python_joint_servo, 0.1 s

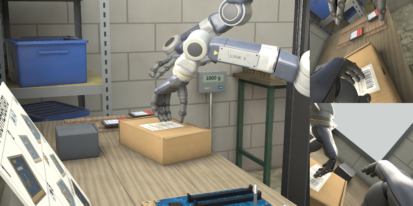R joints 62 59 -125 133 -28 -79 87, 433 -124 997, 58 3 -81, 81 4 58, 96, tips 15 -12 123, 21 104 125, 4 107 125, -12 106 122, -28 103 103. L joints 26 58 -71 81 72 -72 -33, 501 15 921, -1 6 -100, -22 97 6, 35, tips 15 -21 124, 21 -72 125, 4 -72 125, -12 -72 122, -28 -75 109. Torso joints 612. Base. Camera 1116 977 1186, -49 -85 -19, -87 50 -1
right.servo_j([1.077, 1.024, -2.181, 2.325, -0.485, -1.381, 1.516])
right.gripper.move(0.096)
right.move_thumb(0.015, -0.012, 0.123)
right.move_index(0.021, 0.104, 0.125)
right.move_middle(0.004, 0.107, 0.125)
right.move_ring(-0.012, 0.106, 0.122)
right.move_little(-0.028, 0.103, 0.103)
left.servo_j([0.456, 1.012, -1.238, 1.407, 1.261, -1.255, -0.572])
left.gripper.move(0.035)
left.move_thumb(0.015, -0.021, 0.124)
left.move_index(0.021, -0.072, 0.125)
left.move_middle(0.004, -0.072, 0.125)
left.move_ring(-0.012, -0.072, 0.122)
left.move_little(-0.028, -0.075, 0.109)
torso.move(0.612)
base.move(0.000, 0.000, 0.000)

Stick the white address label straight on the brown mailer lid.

right.move_index(0.021, 0.106, 0.125)
right.move_middle(0.004, 0.106, 0.125)
right.move_ring(-0.012, 0.107, 0.122)
right.move_little(-0.028, 0.105, 0.102)
left.servo_j([0.453, 0.997, -1.248, 1.393, 1.250, -1.247, -0.581])
left.gripper.move(0.036)
left.move_index(0.021, -0.072, 0.126)
